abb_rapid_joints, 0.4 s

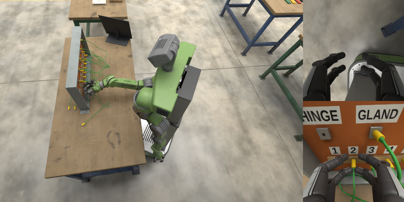R joints -29 -11 53 68 15 -49 100, 636 119 945, 80 48 -37, 51 -86 0, 22, tips 18 -19 147, 18 19 146, -18 9 143, -18 -9 142. L joints -17 -52 34 22 1 -24 -153, -147 275 411, -27 11 -96, 96 1 -27, 40, tips 18 28 147, 18 -28 147, -18 -28 147, -18 28 147. Torso joints 647. Base. Camera -61 635 2112, 12 -48 -87, -93 -37 8
T_ROB_R: MoveAbsJ [-28.9,-11.1,52.9,68.4,15.3,-48.7,100.2], vmax, fine, tool0;
T_ROB_R: g_MoveTo 22.3;
T_ROB_R: Set_thumb [18.5,-19.3,146.6];
T_ROB_R: Set_index [18.4,19.0,146.4];
T_ROB_R: Set_middle [-18.4,9.0,142.6];
T_ROB_R: Set_ring [-18.4,-9.1,142.5];
T_ROB_L: MoveAbsJ [-17.0,-52.0,33.8,22.1,1.5,-24.3,-152.8], vmax, fine, tool0;
T_ROB_L: g_MoveTo 39.9;
T_ROB_L: Set_thumb [18.4,27.8,146.6];
T_ROB_L: Set_index [18.4,-28.0,146.6];
T_ROB_L: Set_middle [-18.4,-28.0,146.6];
T_ROB_L: Set_ring [-18.4,27.9,146.6];
Set_torso [646.9];
Set_base [0.0,0.0,0.0];

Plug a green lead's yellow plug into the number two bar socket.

T_ROB_R: MoveAbsJ [-28.9,-11.8,53.0,69.0,15.2,-48.3,100.1], vmax, fine, tool0;
T_ROB_R: g_MoveTo 29.3;
T_ROB_R: Set_thumb [18.5,-24.3,146.6];
T_ROB_R: Set_index [18.4,24.0,146.4];
T_ROB_R: Set_middle [-18.4,26.9,146.9];
T_ROB_R: Set_ring [-18.4,-27.0,146.7];
T_ROB_L: MoveAbsJ [-16.9,-52.0,33.8,22.1,1.4,-24.3,-152.8], vmax, fine, tool0;
T_ROB_L: g_MoveTo 40.3;
T_ROB_L: Set_thumb [18.4,28.0,146.6];
T_ROB_L: Set_index [18.4,-28.4,146.2];
T_ROB_L: Set_middle [-18.4,-28.4,146.2];
T_ROB_L: Set_ring [-18.4,28.3,146.2];
Set_base [0.1,0.1,0.0];
